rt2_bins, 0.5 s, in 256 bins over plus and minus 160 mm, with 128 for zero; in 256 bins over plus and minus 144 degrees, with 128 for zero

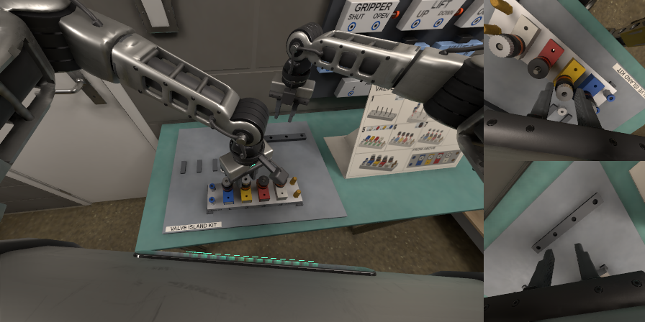R 530 -105 964, 0 0 -100, -30 -95 0, 34. L 307 7 932, 0 0 -100, -58 81 0, 35. Base. Head 4 57. Camera 110 5 1330, 54 4 -84, 7 -100 0

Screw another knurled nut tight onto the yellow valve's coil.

0 128 128 128 128 128 128 175 127 128 128 128 128 185 174 128 128 128 128 128
